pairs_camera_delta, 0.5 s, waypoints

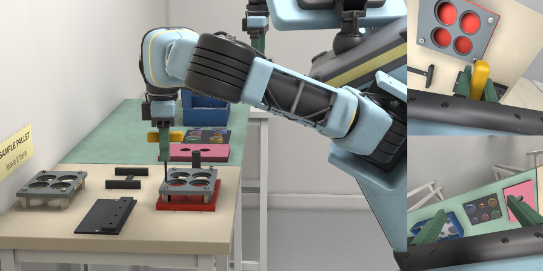R 157 -224 1812, 2 96 26, -22 26 -94, 110. L -82 39 1341, 1 96 26, 3 26 -96, 15. Base. Camera 511, -2 -96 -26

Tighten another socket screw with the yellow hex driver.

R: position x=+0 y=+0 z=+0 | L: position x=-1 y=-1 z=-1 rotation rx=-0.9 ry=-61.7 rz=-16.9 grip=-15
